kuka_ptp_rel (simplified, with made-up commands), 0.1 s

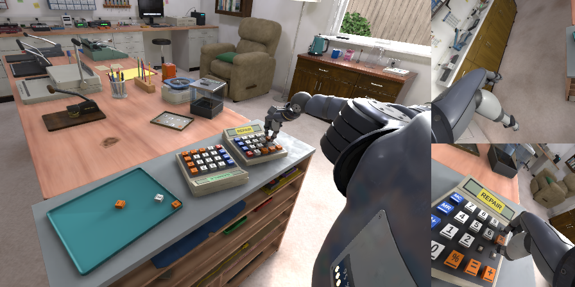R joints 104 138 -111 101 60 -48 31, 159 -726 46, 0 0 -100, 55 -83 0, 7, tips 15 32 124, 15 63 125, 7 45 63, -10 43 56, -22 42 51. L joints 87 51 -60 120 68 -99 61, 503 197 294, 0 0 -100, -100 0 0, 96, tips 15 12 123, 21 -106 124, 4 -106 125, -13 -107 122, -28 -104 102. Torso joints 616. Base. Camera 255 123 534, 13 -83 -55, -98 -19 6

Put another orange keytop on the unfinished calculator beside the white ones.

R: PTP_REL {A1 -0.06, A2 -0.03, A3 0.11, A4 -0.01, A5 0.09, A6 -0.06, A7 -0.04}
R: GRIP(10.0)
R: SET_thumb({thumb_x -0.1, thumb_y -1.3, thumb_z 0.1})
R: SET_index({index_x -0.1, index_y 1.6, index_z 0.1})
